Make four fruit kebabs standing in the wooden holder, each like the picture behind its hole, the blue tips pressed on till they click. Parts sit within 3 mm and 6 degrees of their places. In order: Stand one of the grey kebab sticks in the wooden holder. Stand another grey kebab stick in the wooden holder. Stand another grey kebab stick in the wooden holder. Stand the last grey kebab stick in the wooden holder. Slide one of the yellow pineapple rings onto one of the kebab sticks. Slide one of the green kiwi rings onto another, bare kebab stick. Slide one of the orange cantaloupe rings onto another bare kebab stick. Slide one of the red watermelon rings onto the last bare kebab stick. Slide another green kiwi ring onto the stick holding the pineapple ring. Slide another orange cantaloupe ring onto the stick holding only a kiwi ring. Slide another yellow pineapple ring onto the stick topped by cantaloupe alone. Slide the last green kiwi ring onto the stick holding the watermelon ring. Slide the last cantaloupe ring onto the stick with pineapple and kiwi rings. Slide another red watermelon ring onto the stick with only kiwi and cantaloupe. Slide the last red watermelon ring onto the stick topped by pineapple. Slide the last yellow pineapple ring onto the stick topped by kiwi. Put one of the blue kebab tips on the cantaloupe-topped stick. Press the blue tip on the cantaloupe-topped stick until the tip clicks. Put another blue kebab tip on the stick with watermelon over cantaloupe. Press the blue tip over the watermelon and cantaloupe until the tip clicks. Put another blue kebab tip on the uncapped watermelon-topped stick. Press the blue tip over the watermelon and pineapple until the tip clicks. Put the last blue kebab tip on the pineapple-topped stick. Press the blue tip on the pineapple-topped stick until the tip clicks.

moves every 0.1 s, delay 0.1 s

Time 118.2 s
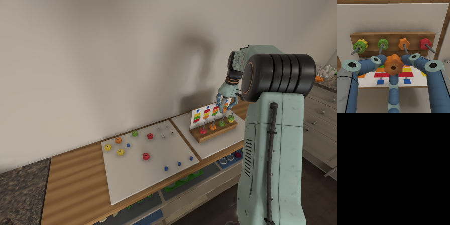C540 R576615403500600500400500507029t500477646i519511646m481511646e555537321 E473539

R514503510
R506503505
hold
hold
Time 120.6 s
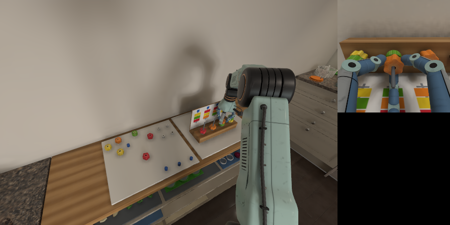C540 R580642405500600500400500506029t500477646i519511646m481511646e558546328 E473539

R500499500t500499500i501501500m499501500
R500498500t500497500i503502500m498502500
R500492500t500495500i504502500m496502500
R500484500t500494500i505503500m494503500
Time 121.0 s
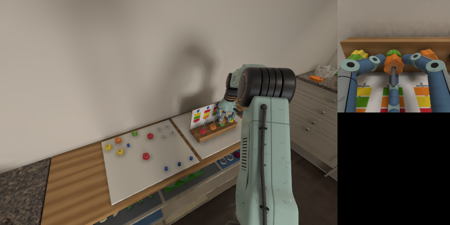C540 R580640405500600500400500506035t500474646i522513646m479513646e558545328 E473539

R500469501
R498457499
R488460488
R475473476
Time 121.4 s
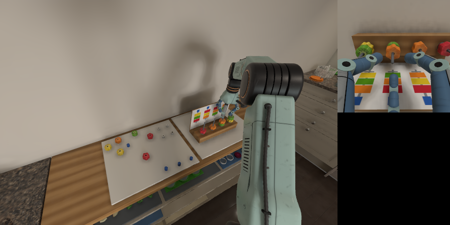C540 R578625403500600500400500506045t500469646i526515646m474515646e556539322 E473539

R464486470
R459495468
R457501469
R455503471
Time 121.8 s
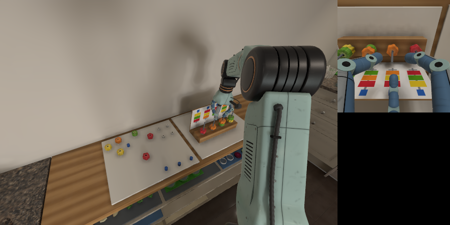C540 R561621390500600501400500506045t500469646i526515646m474515646e547527310 E473539

R455503473
R454504475
R453505477
R452506478
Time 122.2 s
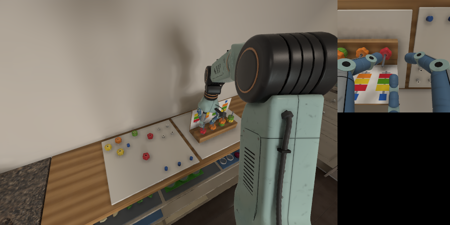C540 R540623379500600501400500506045t500469646i526515646m474515646e540522301 E473539

R451506479
R450507481
R450507483
R450507485
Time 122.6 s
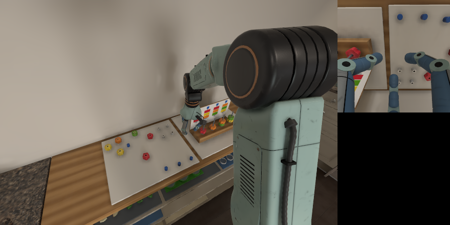C540 R519626371501600501400500506045t500469646i526515646m474515646e533520297 E473539

R450508486
R450509488
R449509489
R448509490
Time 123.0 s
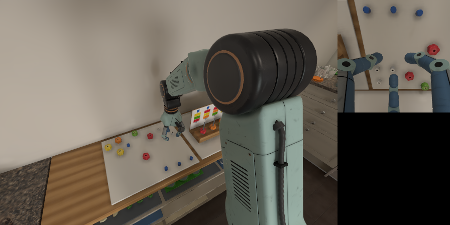C540 R496630365500600501400500506045t500469646i526515646m474515646e526522297 E473539

R448509492
R449510494
R449511495
R448511497
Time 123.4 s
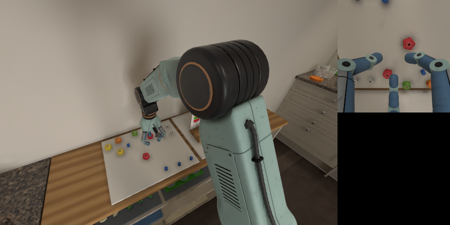C540 R474634362500600500400500506045t500469646i526515646m474515646e515527301 E473539

R448512498
R448513499
R449514501500500500500
R450516503
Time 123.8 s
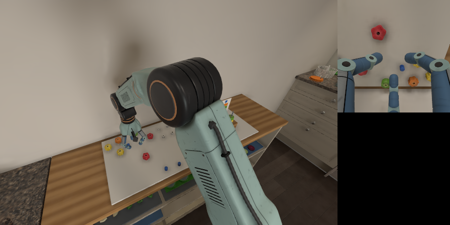C540 R451640362501600500400501506045t500469646i526515646m474515646e502536306 E473539

R456518504
R465518504
R478516503
R489512502
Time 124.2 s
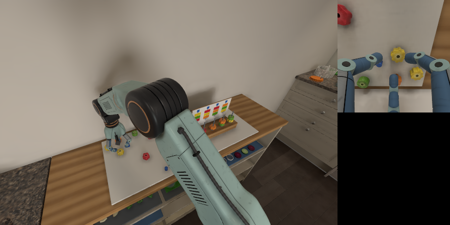C540 R435647363501600500400501506045t500469646i526515646m474515646e492547310 E473539

R497506501
hold
R500500500
hold
R500501500
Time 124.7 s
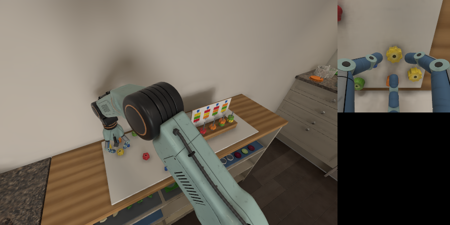C540 R434649364500600500400500506045t500469646i526515646m474515646e491548310 E473539

R500507500
R499513501
R499518501
R499520501
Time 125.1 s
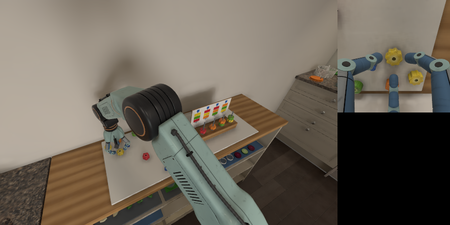C540 R434654364500600500400500506045t500469646i526515646m474515646e490551311 E473539

R500517500
R500512500
hold
R501502499
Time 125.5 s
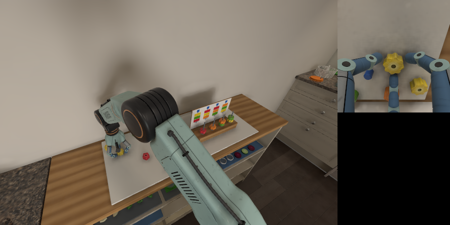C540 R434659364500600500400500506045t500469646i526515646m474515646e488553313 E473539

hold
R500500500
Rt500504500i497498500m503498500
hold
Rt500504500i497498500m503498500
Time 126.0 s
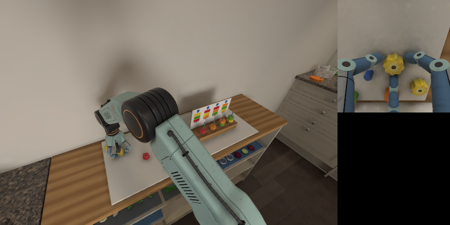C540 R434659364500600500400500506042t500471646i525515646m475515646e489553313 E473539

Rt500504500i497498500m503498500
Rt500504500i497498500m503498500
Rt500504500i497498500m503498500
Rt500504500i497498500m504498500
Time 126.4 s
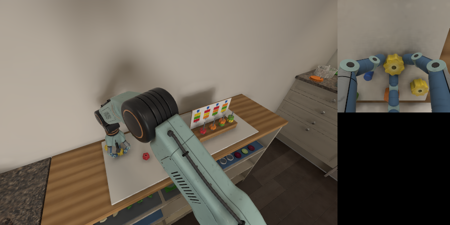C540 R434659364500600500400500506033t500476646i521513646m478512646e489553313 E473539

Rt500499500i501500500m501500500
Rt500502499i496498499m503498499
Rt500506498i492495497m507496497
R500499500t500509497i488493495m510494495
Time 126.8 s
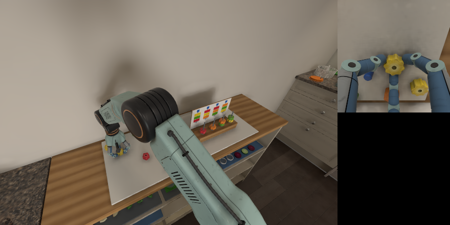C540 R434659364500600500400500506031t500477646i520512646m480512646e489553313 E473539

R501493500i490494495
R505484500
R519473501
R532466502i491495496
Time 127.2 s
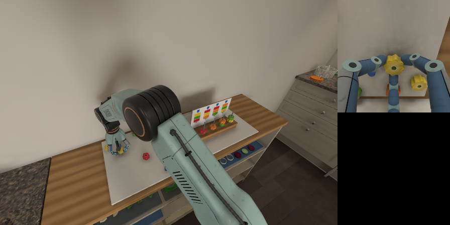C540 R438653364500600500400500506029t500478646i519511646m480511646e492548311 E473539

R542467503
R547473504
R549478505
R550480506
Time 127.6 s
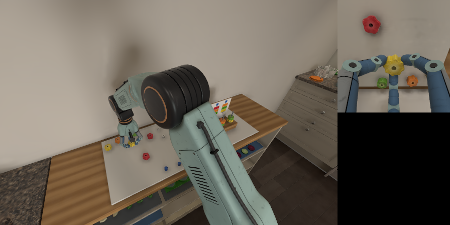C540 R455641365500600501400500506029t500478646i519511646m480511646e502538308 E473539

R550481508
R551482509
R551484509
R551485510
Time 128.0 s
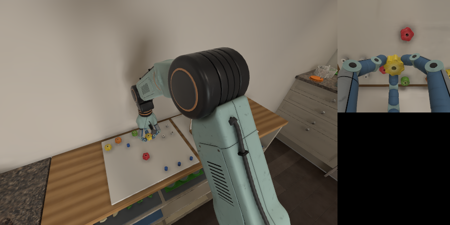C540 R480632369500600500400500506029t500478646i519511646m480511646e518528303 E473539

R551486511
R552487512
R552487514500500500500
R551487514
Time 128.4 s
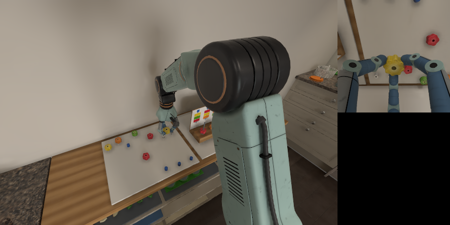C540 R502627374499600500400499506029t500478646i519511646m480511646e527524302 E473539

R551487515
R550489516
R550490516
R551489518
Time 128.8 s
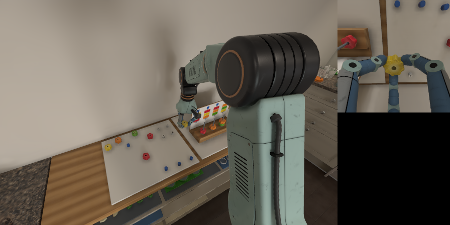C540 R525621381499600500400499506029t500478646i519511646m480511646e535523303 E473539

R550490519
R550491520
R549492521
R548492521
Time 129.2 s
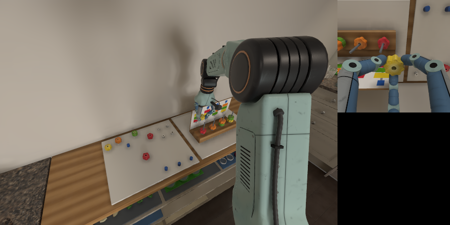C540 R547617389499600500400500506029t500478646i519511646m480511646e543526308 E473539

R544494521
R537497519
R526501514
R514503508m508494496
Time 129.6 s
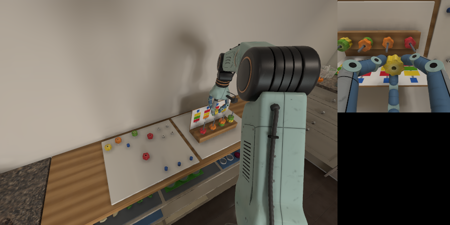C540 R563616397500600500400500506029t500478646i519511646m480511646e549531315 E473539

R506503503
hold
hold
hold
R499508500
